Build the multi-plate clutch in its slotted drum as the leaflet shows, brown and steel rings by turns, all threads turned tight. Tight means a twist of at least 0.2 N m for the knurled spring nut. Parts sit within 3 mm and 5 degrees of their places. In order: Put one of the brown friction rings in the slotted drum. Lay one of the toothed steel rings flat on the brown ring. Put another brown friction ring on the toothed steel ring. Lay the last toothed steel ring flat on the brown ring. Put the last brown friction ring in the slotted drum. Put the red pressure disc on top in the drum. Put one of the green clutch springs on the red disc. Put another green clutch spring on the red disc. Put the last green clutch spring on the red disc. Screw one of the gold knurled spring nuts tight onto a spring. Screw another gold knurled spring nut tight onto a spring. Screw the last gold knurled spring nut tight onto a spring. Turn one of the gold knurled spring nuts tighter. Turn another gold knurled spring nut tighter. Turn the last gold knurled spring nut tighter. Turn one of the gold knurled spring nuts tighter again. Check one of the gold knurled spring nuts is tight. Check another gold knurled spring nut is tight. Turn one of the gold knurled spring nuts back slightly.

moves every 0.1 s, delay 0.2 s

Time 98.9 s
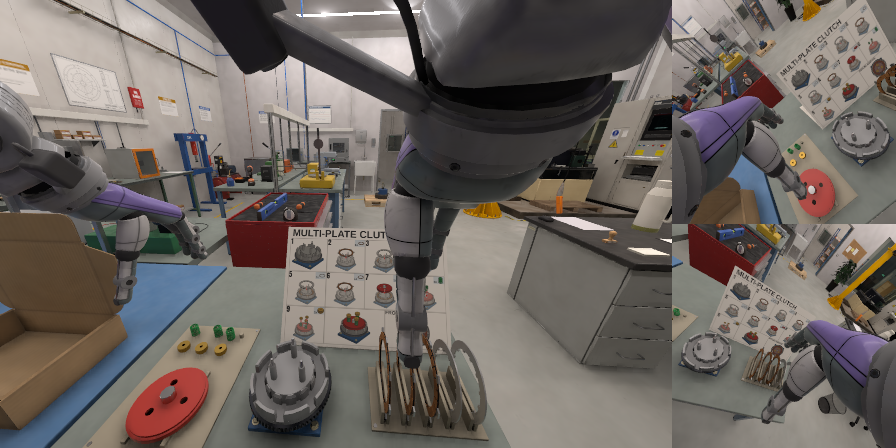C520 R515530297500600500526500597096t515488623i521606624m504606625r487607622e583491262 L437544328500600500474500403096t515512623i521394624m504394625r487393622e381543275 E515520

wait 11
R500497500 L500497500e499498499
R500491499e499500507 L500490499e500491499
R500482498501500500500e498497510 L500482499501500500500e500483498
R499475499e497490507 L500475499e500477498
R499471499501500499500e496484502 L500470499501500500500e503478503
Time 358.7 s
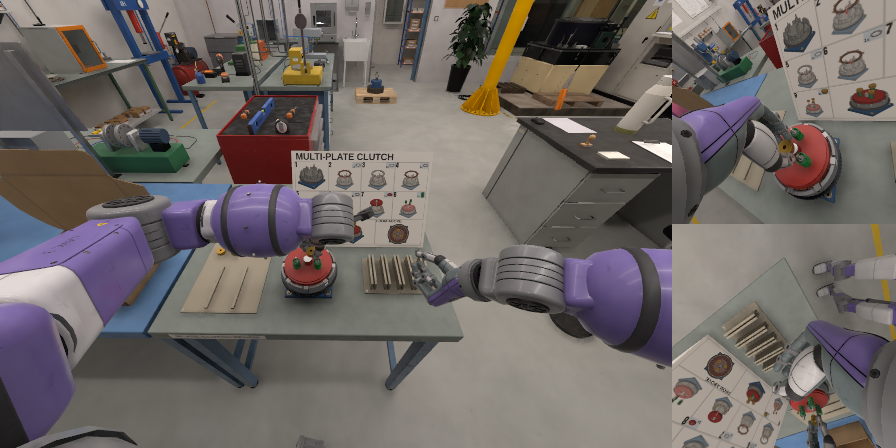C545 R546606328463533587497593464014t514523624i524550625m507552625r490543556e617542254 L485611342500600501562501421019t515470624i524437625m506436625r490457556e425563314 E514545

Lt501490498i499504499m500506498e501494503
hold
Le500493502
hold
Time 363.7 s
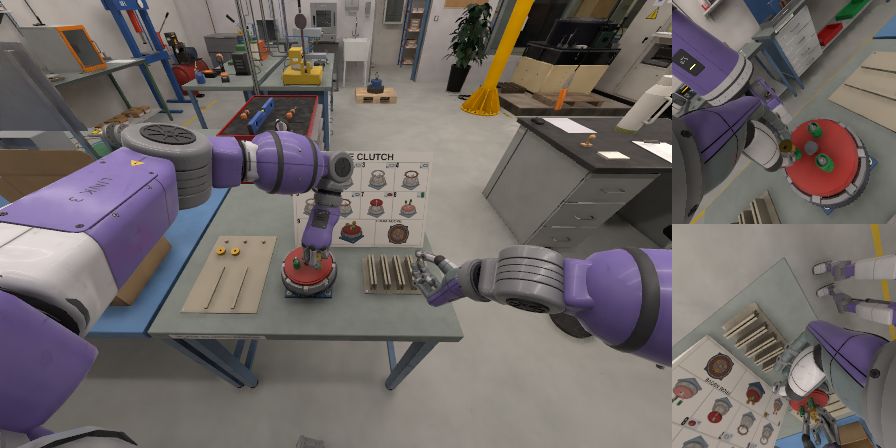C545 R546606328463533587497593464014t514523624i524550625m507552625r490543556e617542254 L487615341501600500538500592018t516470624i524437625m506437625r490457556e443542324 E514545

hold
hold
Lt498487496i499506498m500506498
L500500499500495500500t500497500i500501500m500501500
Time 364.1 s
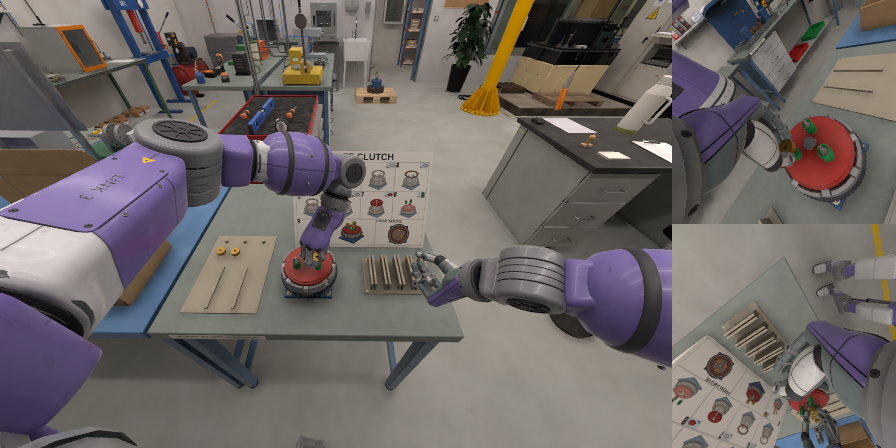C545 R546606328463533587497593464014t514523624i524550625m507552625r490543556e617542254 L488615341500600500553500585018t516470624i524437625m506437625r490457556e447541325 E514545

L500500499500476500500t500501500i500499500m500499500e489501499
L500500499500455500500t500501500i500499500m500499500
L500500500500444501500t500501500i500498500m500498500
L499500500500442500500t500501500i500498500m500497500e459503491
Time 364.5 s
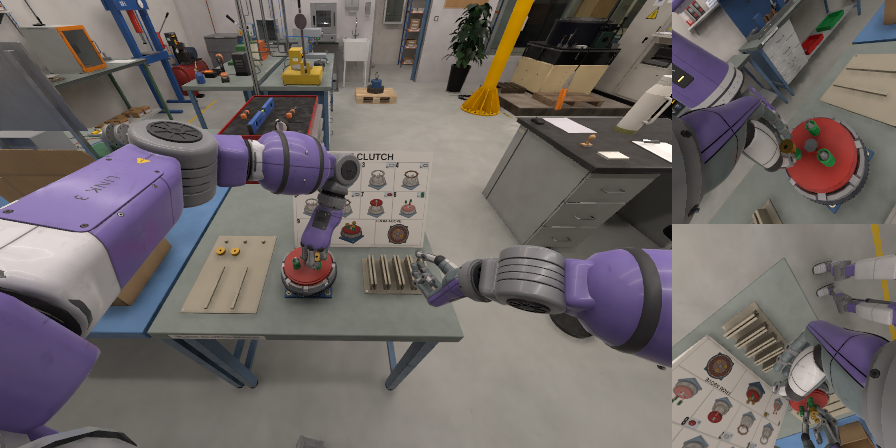C545 R546606328463533587497593464014t514523624i524550625m507552625r490543556e617542254 L487615341500600500534500594022t516472625i524435625m506436625r490457556e445541325 E514545

L498500500500440500500t500502500i500497500
L498499500500441500500i500499500e449497483
L499501499500442499500i500499500m500499500r500501502
L500500499500441499500r500501505e451493478
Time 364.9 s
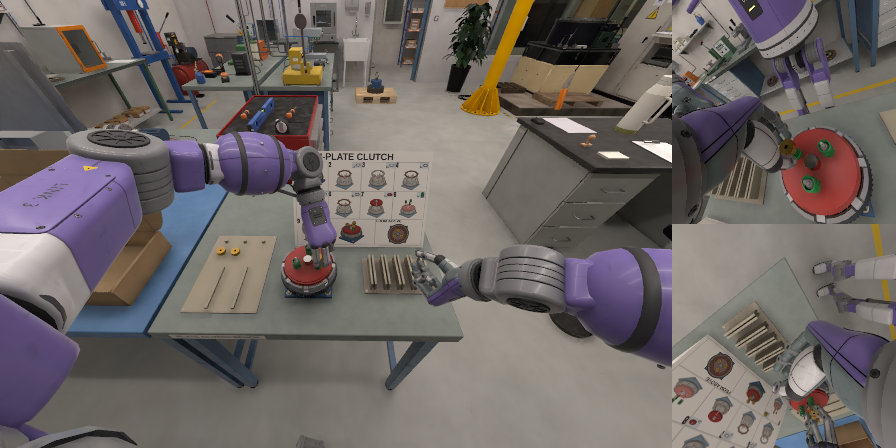C545 R546606328463532587497593464014t514523624i524550625m507552625r490543556e617542254 L487615341499600501453499588026t515474625i524433625m506433625r490457556e430543322 E514545

L499500499500442499500r500501505
L499499500500444499500r500501506e466481480
L500499499500456499500r500501505
L500499499500468499500r500501504
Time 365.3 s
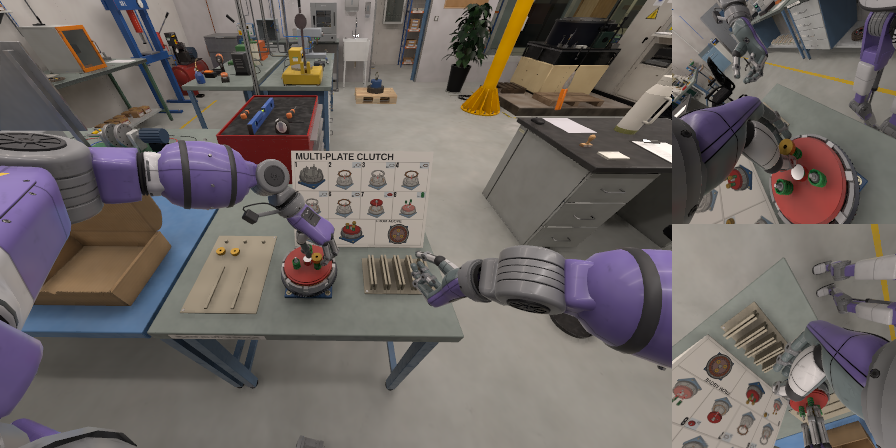C545 R546606328463533587497593464014t514523624i524550625m507552625r490543556e617542254 L487615341499600500403499525027t515474625i524432625m506432625r490458561e411540313 E514545

L500501499500474499500m501499500e496483497
L500500500501476500500
L500499499500476500500
L501500498500474500500
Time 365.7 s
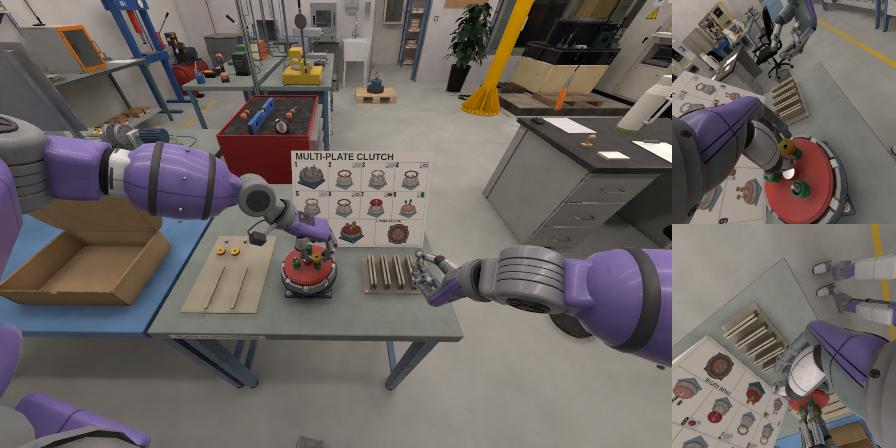C545 R546606328463533587497593464014t514523624i524550625m507552625r490543556e617542254 L487615341500600500402500479028t515475625i524432625m506432625r490460565e405532310 E514545

L500500499500472500500
L500500501500471500500
L500500502501470499500e498517498
L501500501501460500500
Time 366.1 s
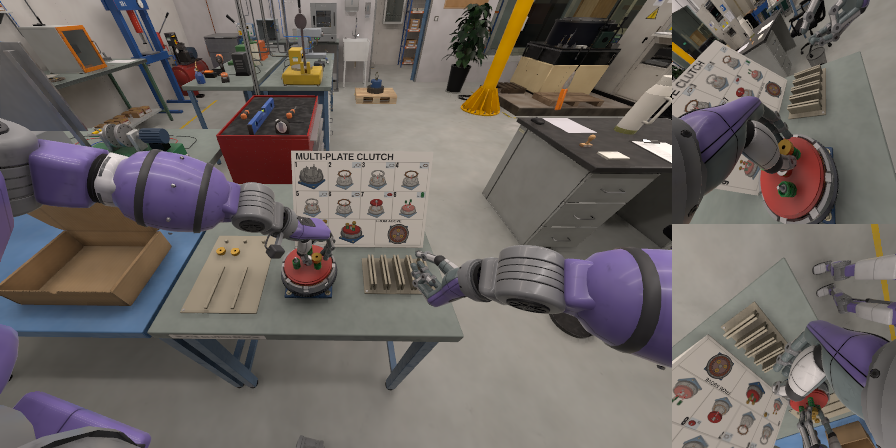C545 R546606328463533587497593464014t514523624i524550625m507552625r490543556e617542254 L487615341499600500417499445028t515475625i524432625m507432625r490460566e403532309 E514545

L501499501500449500500
L501499501501442499500e530520519
L500500500501441500500
L500500500500442500500e547518523
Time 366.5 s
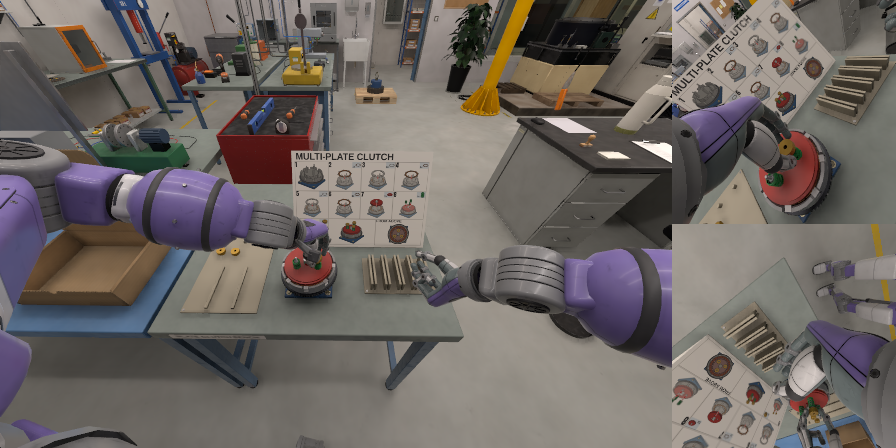C545 R546606328463533587497593464014t514523624i524550625m507552625r490543556e617542254 L487615341500600499464499407028t515475625i524432625m507432625r490460566e406540310 E514545

L500501500500440501500
L501501500500442501500e550517517
L501501498499445501500e547505515
L501500499499464501500
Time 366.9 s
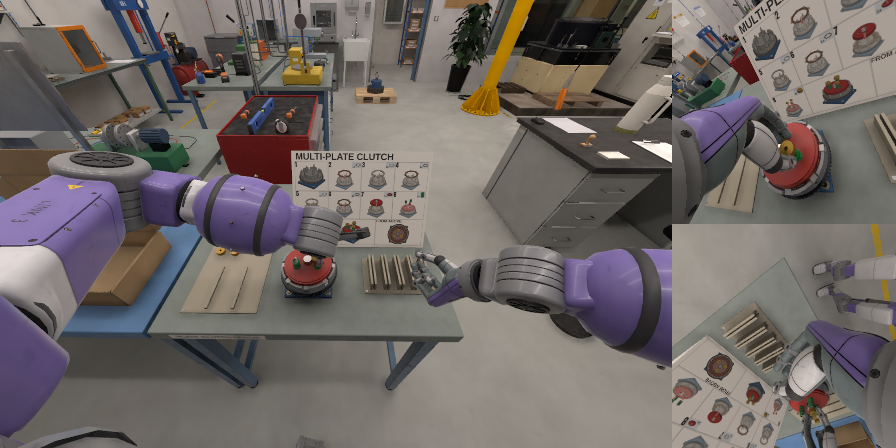C545 R546606328463533587497593464014t514523624i524550625m507552625r490543556e617542254 L487615341501600501545500411028t515475625i524432625m507432625r490460566e422548318 E514545

L500499499500486502500
Le504497501
hold
hold
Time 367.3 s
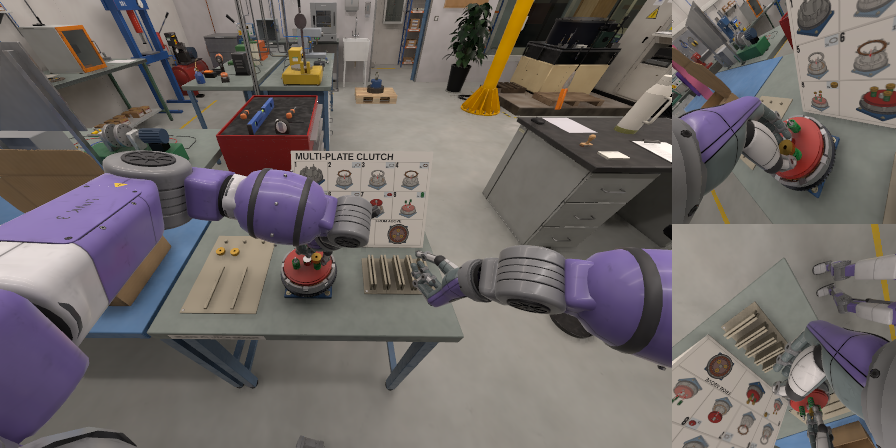C545 R546606328463533587497593464014t514523624i524550625m507552625r490543556e617542254 L487615341500600501578501437028t515475625i524432625m507432625r490460566e435550322 E514545

L500501500499500500500
hold
Lt500493500i499505500m500505500
hold
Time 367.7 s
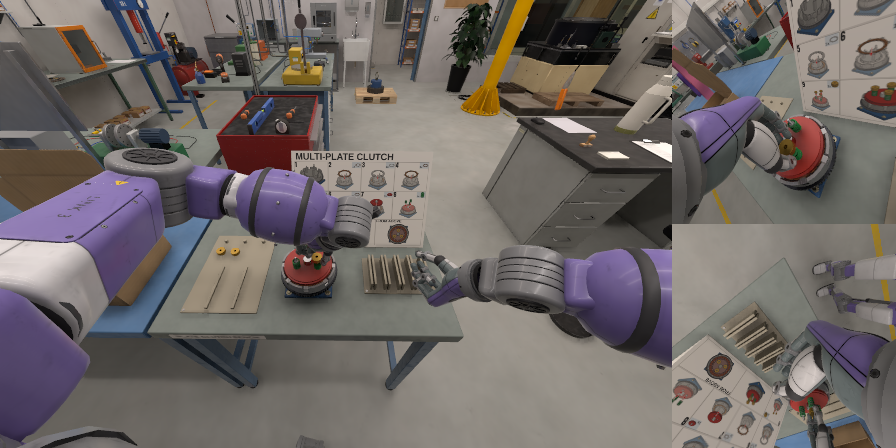C545 R546606328463533587497593464014t514523624i524550625m507552625r490543556e617542254 L487615341500600500578500437028t515475625i524432625m507432625r490460566e435549322 E514545

L500500501t500494500i500505500m500505500
L500500501500501500500t500499499i500501500
Lt500490497i500504499m499504498
Lt502482495i499507498m499507497r500500497
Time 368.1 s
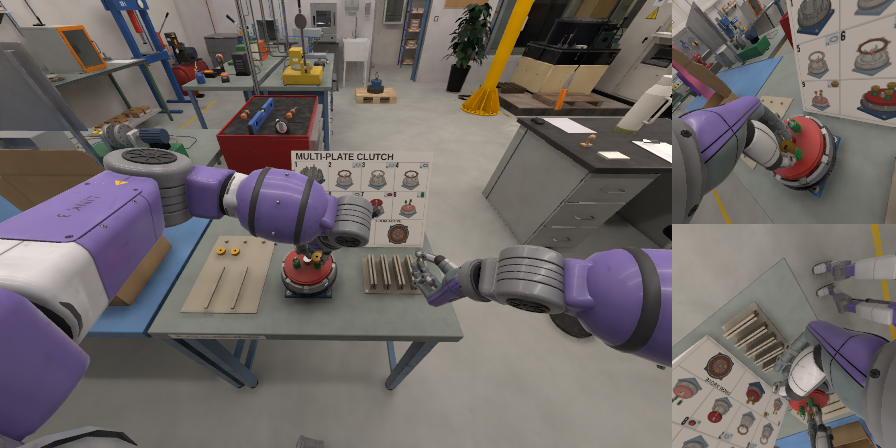C545 R546606328463533587497593464014t514523624i524550625m507552625r490543556e617542254 L487615341500600500578500437021t515472625i524436626m507436626r490460566e435549322 E514545

L500500500500513500500
L500500501500534500500r500500497
L500500501500551499500t501483495i499507498r500500497e464481492
L499500501500556499500t502481494i498508497m500507497
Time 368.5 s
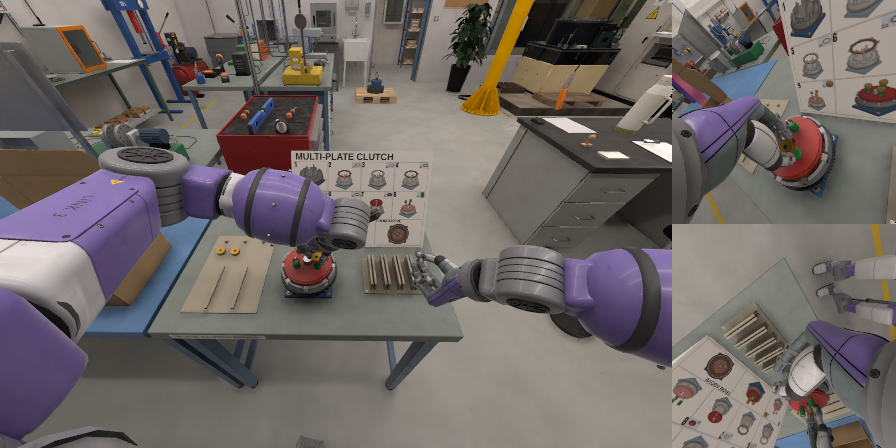C545 R546606328463533587497593464014t514523624i524550625m507552625r490543556e617542254 L487615341500600500568500427019t515470625i524436626m506437625r490460563e434548322 E514545

L500500501500558500500t502479493i498509497m500508497r500500497
L500500500500559500500t502478493r500499497e454482477
L500500500500559499500m500508497
L500500500500559499500r500499498e468479479
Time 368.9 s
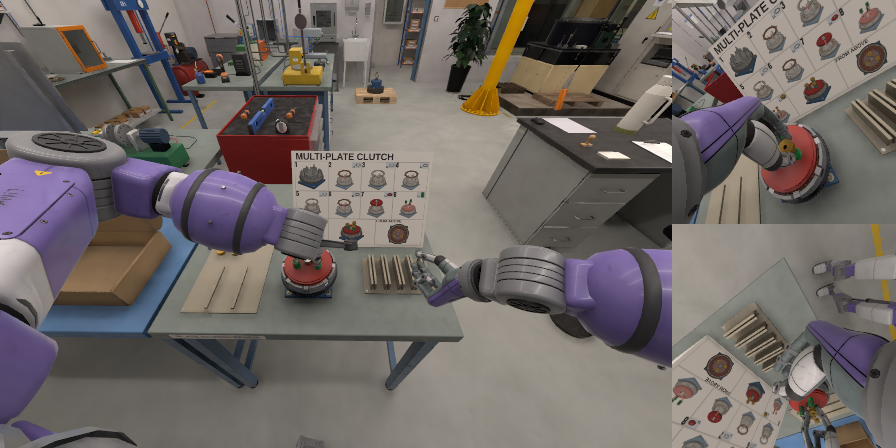C545 R546606328463532587497593464014t514523624i524550625m507552625r490543556e617542254 L487615341499600500496500400018t515470625i523437625m506437625r490459559e418541317 E514545

L500500500500553499500
L500500500500542499500
L501500500499533499500i499510497r500499499
L502500499499529499500e519465511
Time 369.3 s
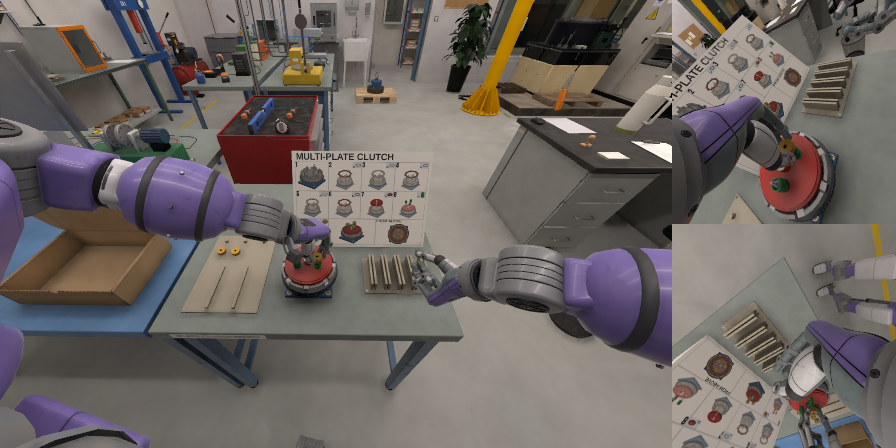C545 R546606328463533587497593464014t514523624i524550625m507552625r490543556e617542254 L487615341499600500427500432018t515469625i523436625m506437625r490458557e405533310 E514545

L501500499500526500500e527461513
L500499501501520500500e520476509
L500499501501515500500
L501500501500514500500
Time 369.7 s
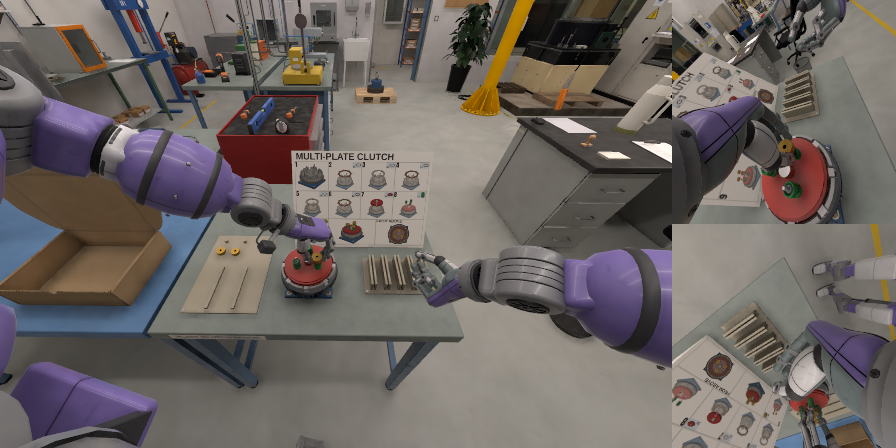C545 R546606328463533587497593464014t514523624i524550625m507552625r490543556e617543254 L487615341500600500406500465018t514469625i524437625m506436625r490457556e411520312 E514545

L501500500500515500500
L501500500500515500500
L501499500500515500500e493523497
L501499500500514500500
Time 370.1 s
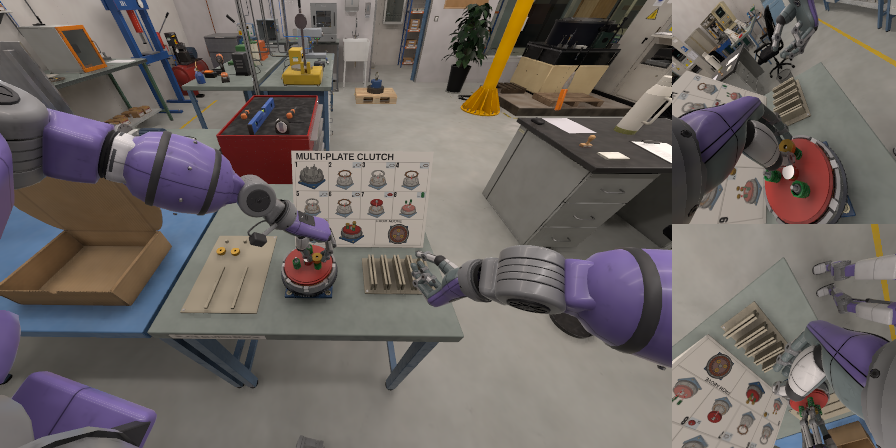C545 R546606328463533587497593464014t514523624i524550625m507552625r490543556e617542254 L487615341500600500401500484018t515470625i524437625m506437625r490457556e409524312 E514545

L501500500500518500500e499522500
L501500500500533501500
L500500500499549500500
L501500500499558500500
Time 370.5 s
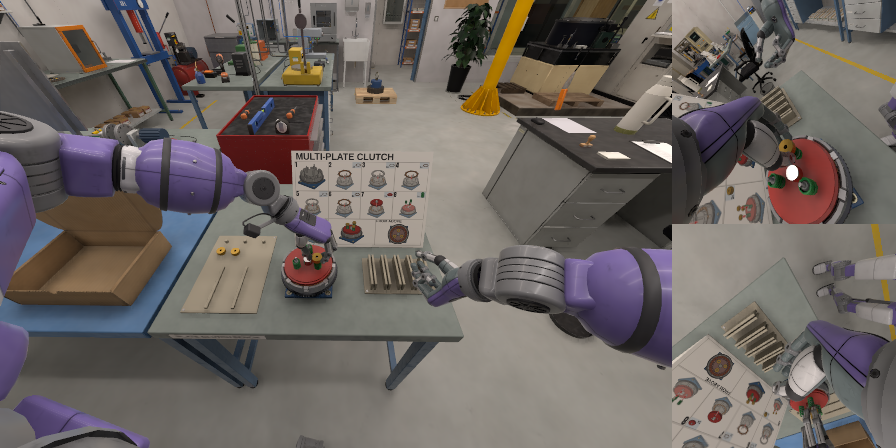C545 R546606328463533587497593464014t514523624i524550625m507552625r490543556e617542254 L487615341500600501400500509018t516470625i524437625m506437625r490457556e407533311 E514545

L501500499500559500500e545510522
L501500499500559500500
L501499499500560501500e552502518
L500500499500560501500
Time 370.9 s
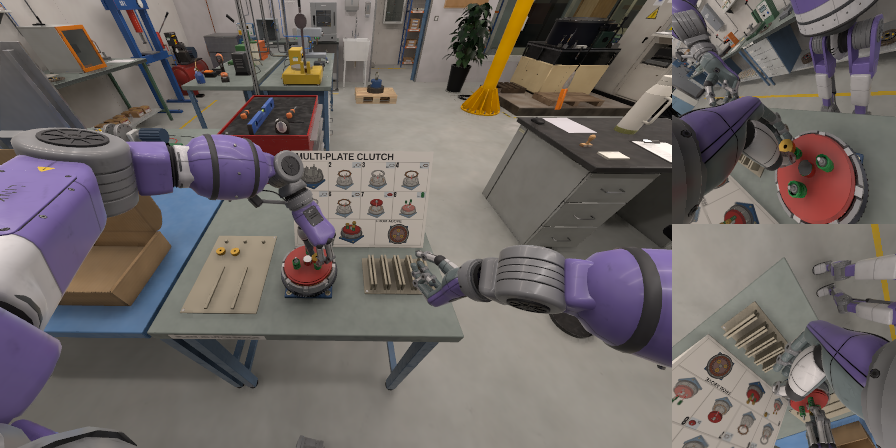C545 R546606328463533587497593464014t514523624i524550625m507552625r490543556e617542254 L487615341501600501437500577018t516470625i524436625m506437625r490457556e420541318 E514545

L500500499500559501500e548493511
L500499499500559502500t500479493i498510497
L500499499501554502500e533490505
L500499499500534502500
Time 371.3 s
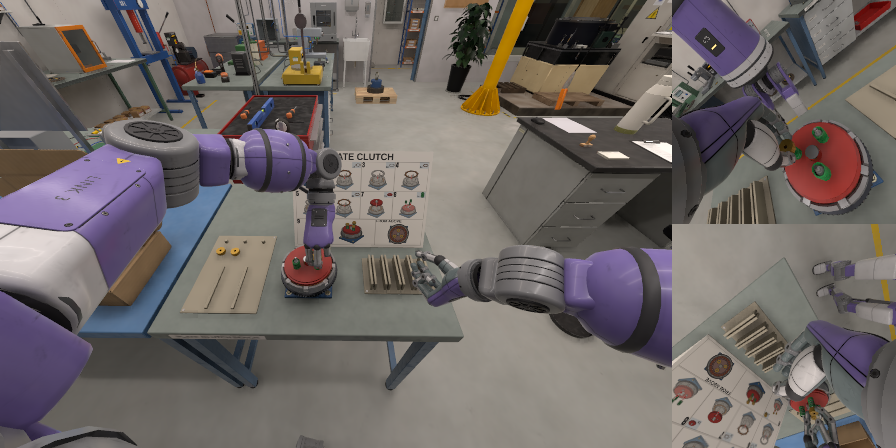C545 R546606328463533587497593464014t514523624i524550625m507552625r490543556e617542254 L487615341502600500515500599018t516470625i524436625m506437625r490457556e439541324 E514545

L500499499500513501500
hold
hold
L499500499t500485496i499508498m500506498
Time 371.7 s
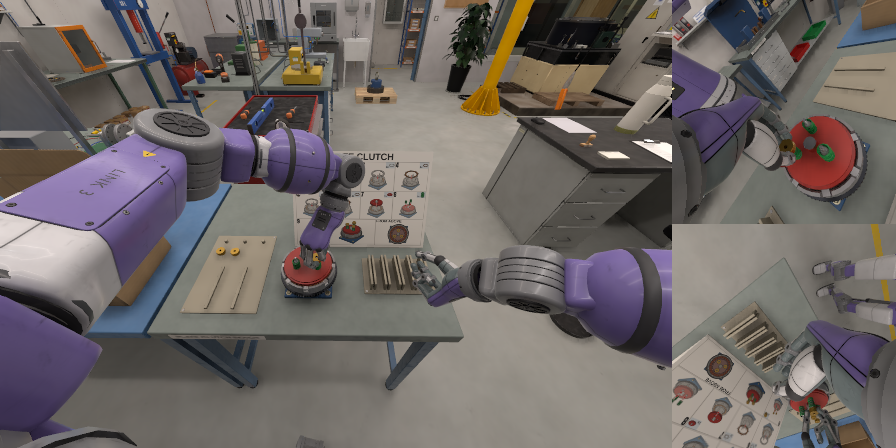C545 R546606328463533587497593464014t514523624i524550625m507552625r490543556e617542254 L488615341501600499553500585018t516470625i524436625m506437625r490457556e448539325 E514545

L499500499501496501500t500496499i500502499m500502499
L500500499501477501500t500501500i500499500m500499500
L500501500500456501500t500501500i500498500m500498500e478505497
L499501501500444500500t500501500i499498500m500497500
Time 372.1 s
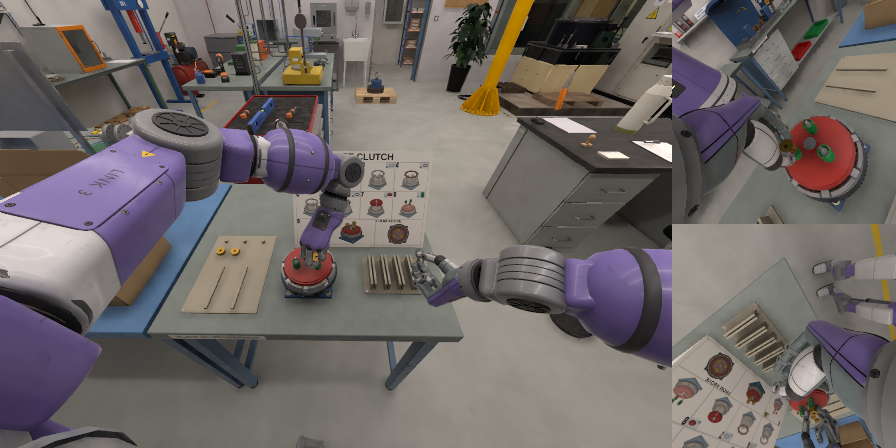C545 R546606328463533587497593464014t514523624i524550625m507552625r490543556e617542254 L487615341501600500549500587020t516471625i524436625m506437625r490457556e448539325 E514545

L498500501500442500500t501501500i500498500m500497500e458501492
L498500500500441500500t501504499i500496500m500497500r500501502
L499500500500442500500t500503499i500498500r500501505e451496485
L499501499500441500500r500501505
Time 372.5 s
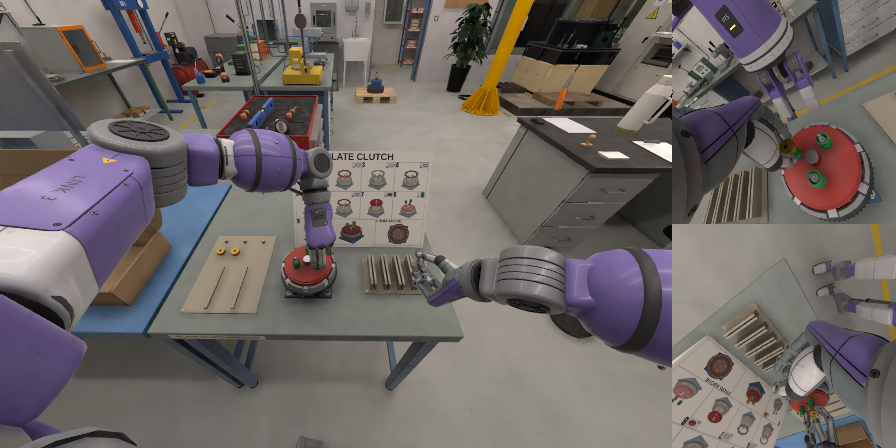C545 R546606328463532587497593464014t514523624i524550625m507552625r490543556e617542254 L488615341500600500473500596025t515473625i524433626m506433625r490457556e436540323 E514545

L499499500500441499500t499500500r500501506e452491478
L499500500500443499500r500501505
L499500500500446499500t500499500
L500501499500457499500e480481488
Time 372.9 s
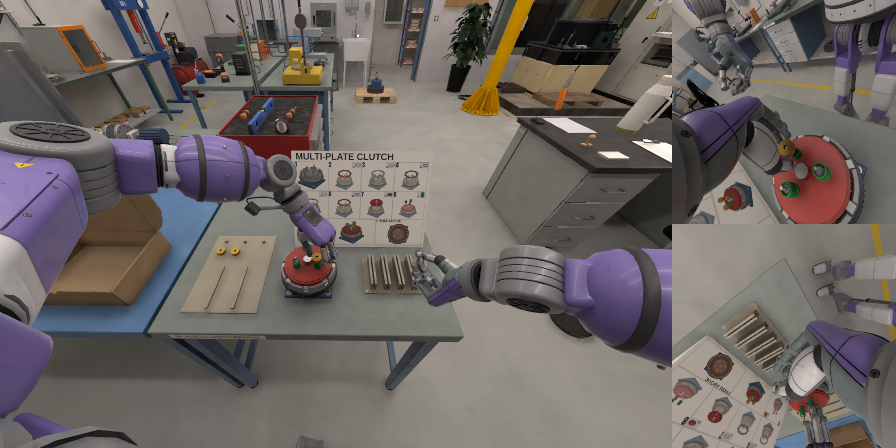C545 R546606328463532587497593464014t514523624i524550625m507552625r490543556e617542254 L487615342499600500410499545029t515476624i524431626m506432625r490459563e416538317 E514545

L501499499501468499500r500500501
L501499500501476500500
L500499500500478500500
L499500499500479500500e502484500
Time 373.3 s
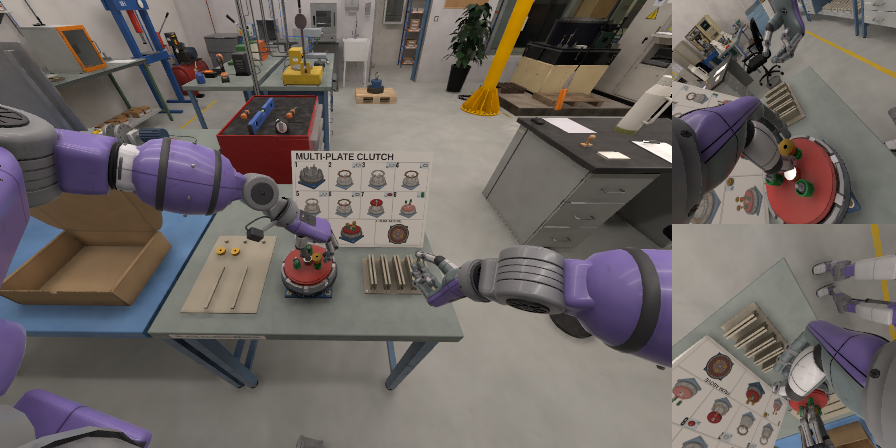C545 R546606328463533587497593464014t514523624i524550625m507552625r490543556e617542254 L487615341500600500401500489028t515475624i524431626m506432625r490459566e407531311 E514545

L500500498500479500500
L501500498499477500500
L501499500500475499500
L499500501500474500500
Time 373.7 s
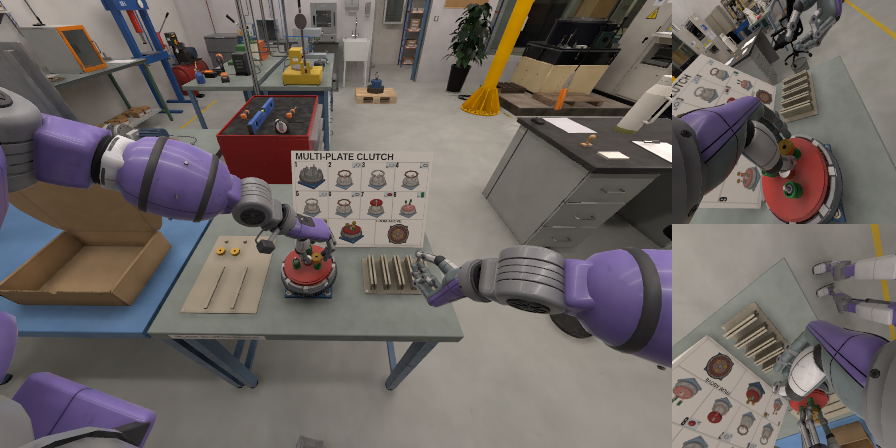C545 R546606328463533587497593464014t514523624i524550625m507552625r490543556e617542254 L487615341499600500408499461028t515475624i524431626m506432625r490459566e407525311 E514545

L499500502501474500500
L500500501501465500500e502518501
L500500501500452500500
L501499501500445500500
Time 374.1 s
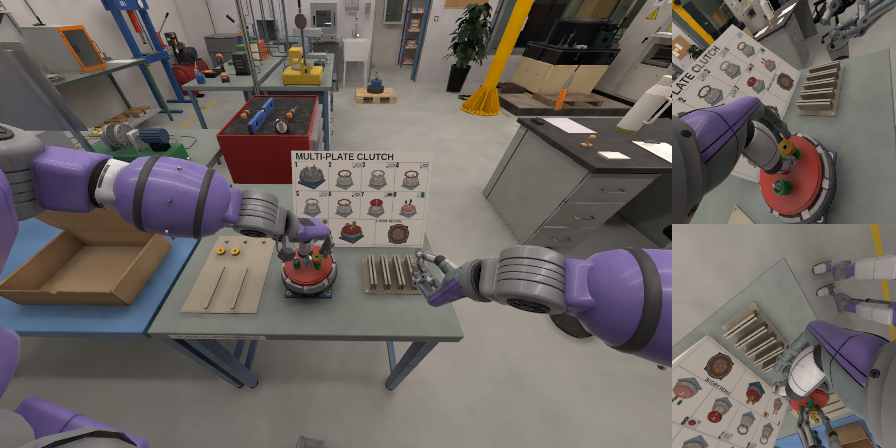C545 R546606328463533587497593464014t514523624i524550625m507552625r490543556e617542254 L487615341500600500429499429028t515475624i524431626m506432625r490459566e403534308 E514545

L501501500500441500500e538519523
L501501500501442500500
L501500500501441501500e550518522
L501501499500442501500
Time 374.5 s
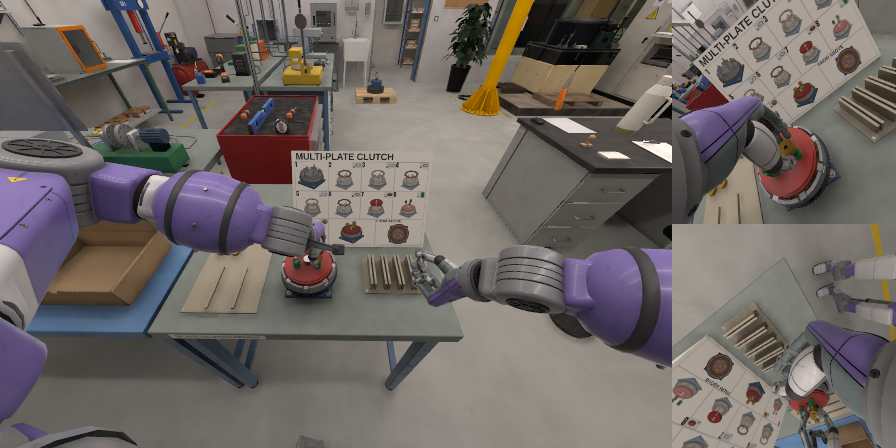C545 R546606328463533587497593464014t514523624i524550625m507552625r490543556e617542254 L487615341501600499499499400028t515475624i524431626m506432625r490459566e412542314 E514545

L501500499499442501500e547512514
L500501498499457501500e535502510
L501500499499481502500
hold
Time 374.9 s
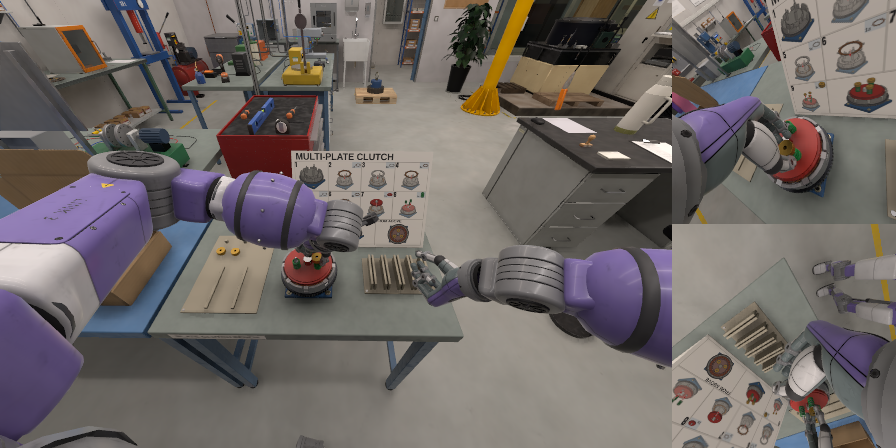C545 R546606328463533587497593464014t514523624i524550625m507552625r490543556e617542254 L487615341501600501572499431028t515475624i524431626m506432625r490459566e431549321 E514545

hold
Lt500499500i500502500m500501500
L500500500t500495500i500506500m500505500
L500500500500501500500
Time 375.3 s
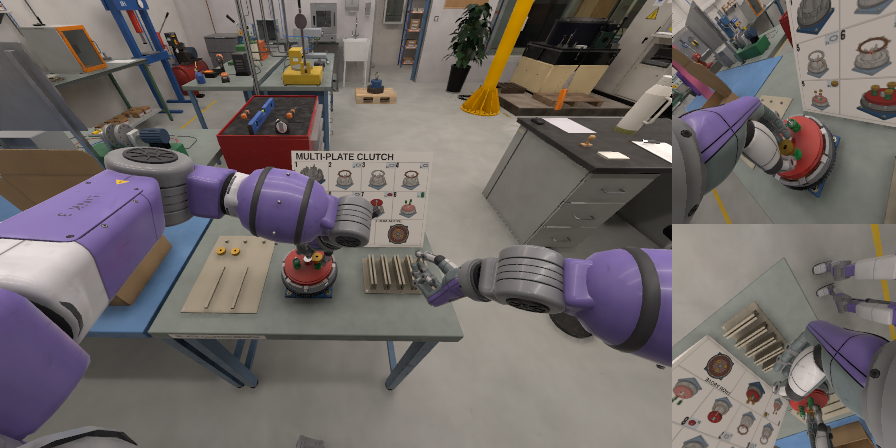C545 R546606328463533587497593464014t514523624i524550625m507552625r490543556e617542254 L487615341500600500578500437028t515475624i524431626m506432625r490459566e435549322 E514545

Lt500495500i500506500m500505500
Lt500497499i500502499m500502499
L500500500500504500500t501489497i499505498m500505498r500500498
L500500500500523500500t501482494i498509497m500508496r500500497
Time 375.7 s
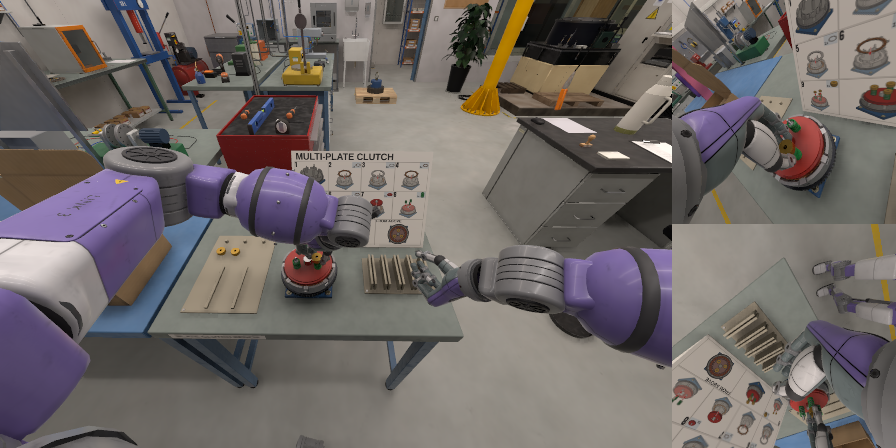C545 R546606328463533587497593464014t514523624i524550625m507552625r490543556e617542254 L487615341500600500577500436021t515472625i524436626m506436626r490459566e435548322 E514545

L500500501500543499500t502480494i498510497m500509496r500500497e470484494
L499499500500555499500t501480494i499510497m500509496r500500497
L499499500500557500500r500500497e455481485
L500500501500560500500r500500497
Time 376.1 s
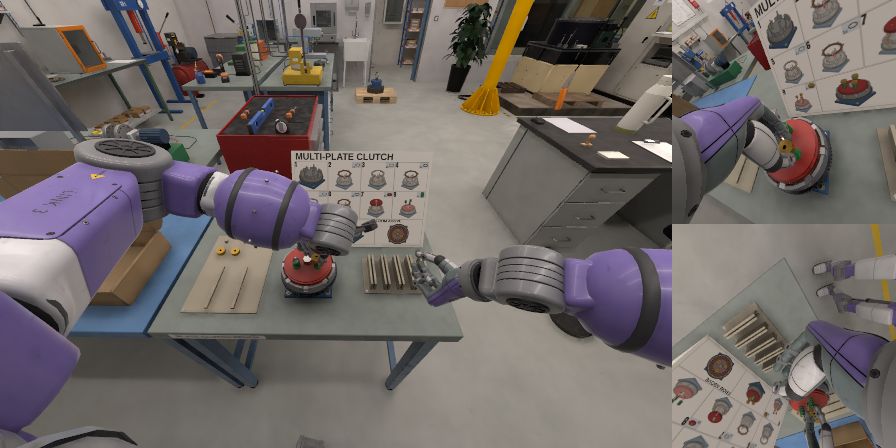C545 R546606328463532587497593464014t514523624i524550625m507552625r490543556e617542254 L487615341500600500546500411019t516471624i524437625m506437625r490459563e429545321 E514545

L500499501500559499500r500500497e455482477
L500499500500559499500
L500500500500556499500i498509497m499508497r500499497e476478484
L500499500500545499500
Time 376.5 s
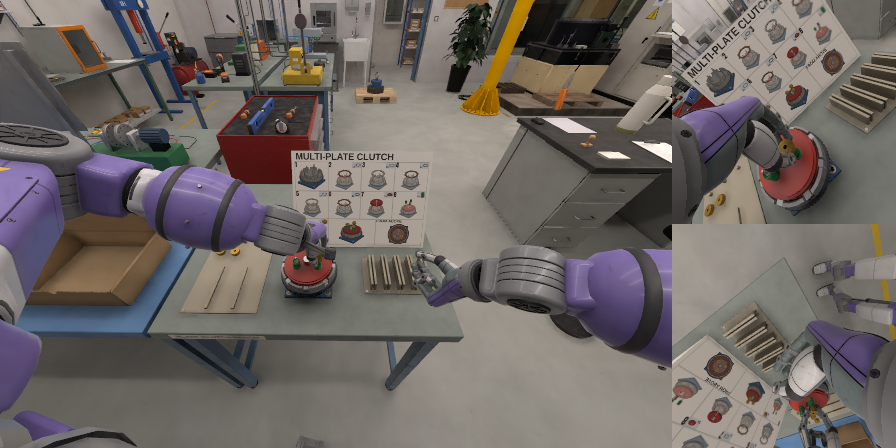C545 R546606328463533587497593464014t514523624i524550625m507552625r490543556e617542254 L487615341499600499464499407018t516470624i525437625m507437625r490459559e411538313 E514545

L500499500500534499500
L501500500500528499500r500499499
L501500499499527499500
L500499500500523500500e526465511
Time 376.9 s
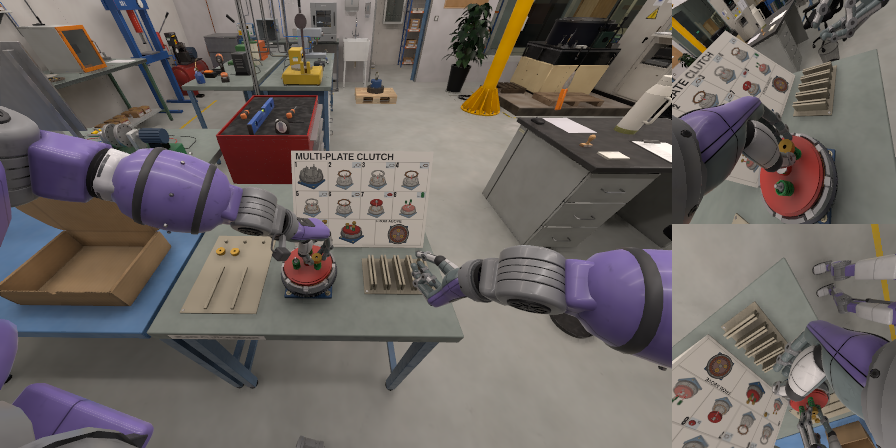C545 R546606328463533587497593464014t514523624i524550625m507552625r490543556e617542254 L487615341500600500417500444018t516470624i524437625m506437625r490458557e405529309 E514545

L500499502501517500500e515484506
L501499502501514500500
L501500501500514500500
L501499500500514500500
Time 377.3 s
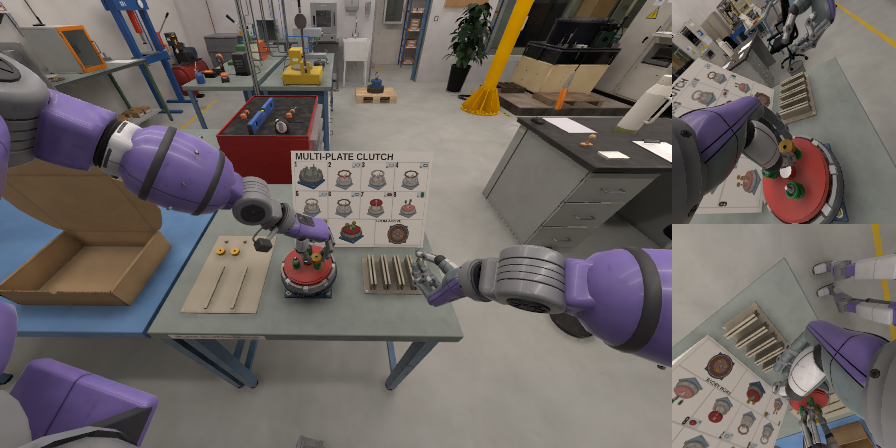C545 R546606328463532587497593464014t514523624i524550625m507552625r490543556e617542254 L487615341500600500404500470018t516470624i524438625m505437625r490458556e412518313 E514545

L501499500500514500500
L501499500500514500500e493523497
L501499500500514500500
L500499500500517500500t499480493r500499500e499521499
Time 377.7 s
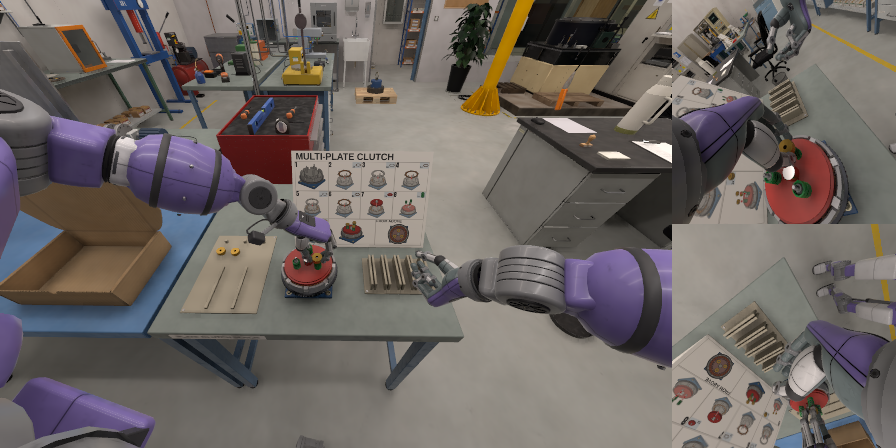C545 R546606328463533587497593464014t514523624i524550625m507552625r490543556e617542254 L487615341500600500401500490018t517470624i524438625m505437625r490458556e408527312 E514545

L500500501500531500500
L500500501500548500500
L501500500499557500500
L501499500499558500500e544510523
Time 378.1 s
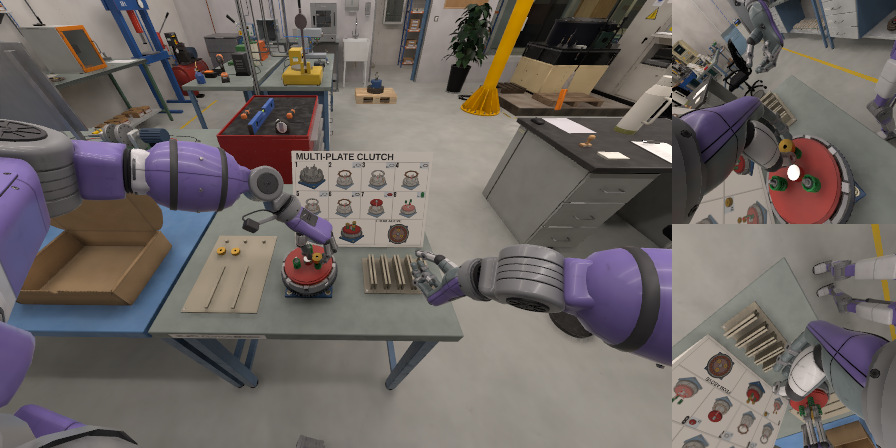C545 R546606328463532587497593464014t514523624i524550625m507552625r490543556e617542254 L487616342500600501403500525018t516470624i524437625m506437625r490457556e408536312 E514545

L501499500500560500500t498482494i498510497
L501499499500560500500e552502519
L501499499500559501500
L501499499500558502500e548495511
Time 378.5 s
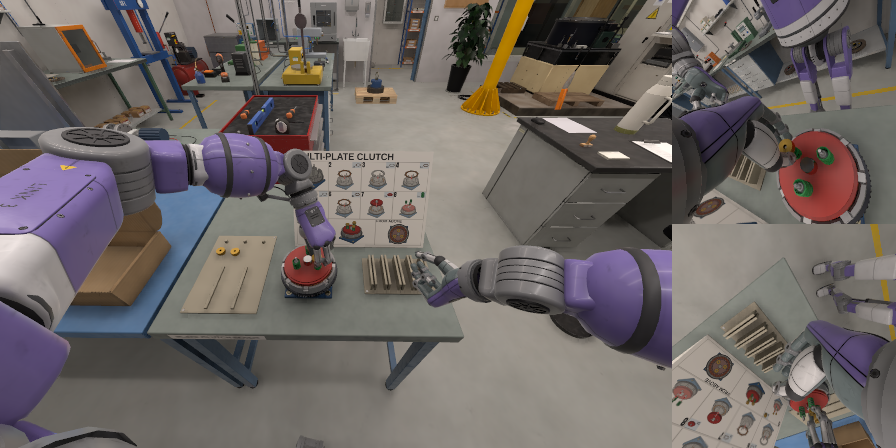C545 R546606328463533587497593464014t514523624i524550625m507552625r490543556e617542254 L487615341501600500453500589018t516470624i524437625m506437625r490457556e424541320 E514545

L501499499501559501500e543492508
L501499499501555501500
L500499499500536501500
L500499499500515502500
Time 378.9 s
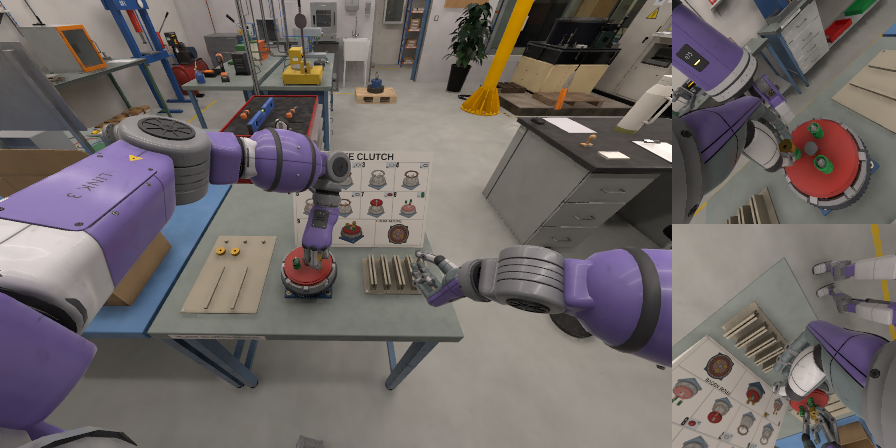C545 R546606328463533587497593464014t514523624i524550625m507552625r490543556e617542254 L487615341502600500533500594018t516470624i524437625m506437625r490457556e443540325 E514545

L500499500
hold
hold
L500499499t499486496i498507498m500506498
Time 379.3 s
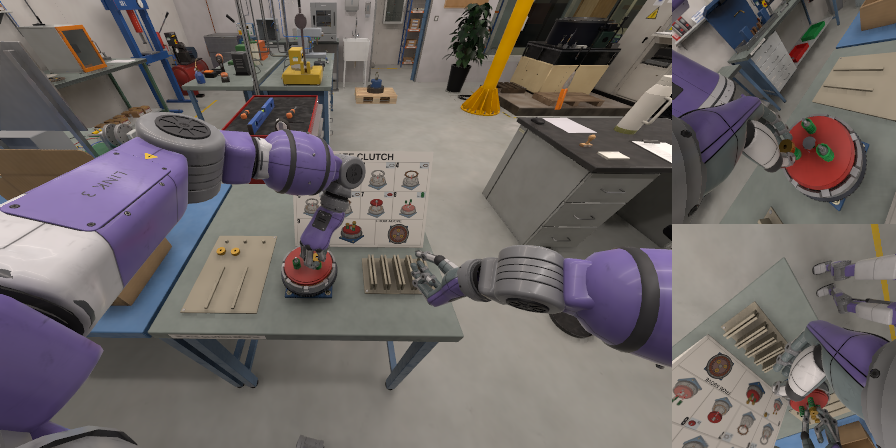C545 R546606328463533587497593464014t514523624i524550625m507552625r490543556e617542254 L487615341500600500553500585018t516470624i524437625m506437625r490457556e448539325 E514545

L500499499500496500500t499495499i499503500m500502500
L500499499500477500500t500501500i500499500m500499500e489500500
L500500499500456500500t500501500i500499500m500499500
L499500499500444500500t500501499i500498499m500498499e465503495
L499500500500441500500t500501500i500498500m500497500
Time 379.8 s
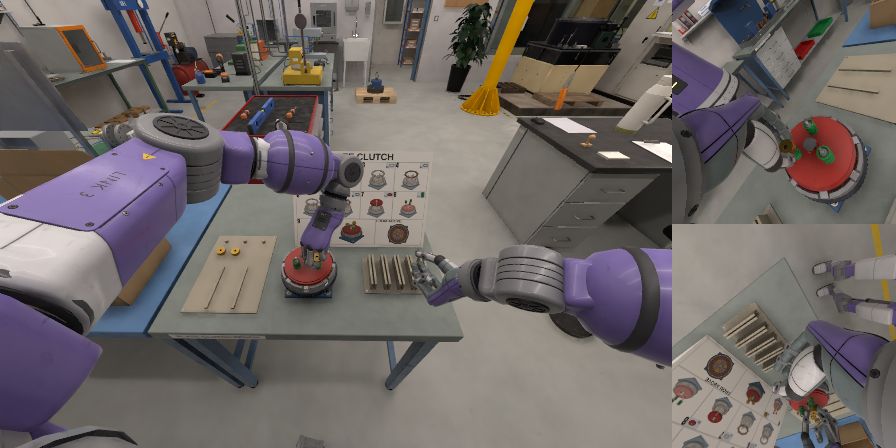C545 R546606328463533587497593464014t514523624i524550625m507552625r490543556e617542254 L487615341500600500542500591020t515471625i524436626m506436626r490457556e447540325 E514545

L499500500500441500500t501502500i500497500e453499488
L498501500500441500500
L499499500500441499500e449494481
L499500500500441499500m500499500r500501503
